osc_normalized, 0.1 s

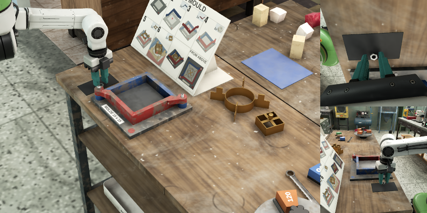R 737 220 28, 0 0 -100, 99 14 0, 27. Base. Camera 30 -1167 1164, 44 63 -63, 81 -58 -1

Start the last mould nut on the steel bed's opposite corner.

[0.001, -0.003, -0.020, 0.000, 0.000, 0.000, 0.42, 0.000, 0.000, 0.000]
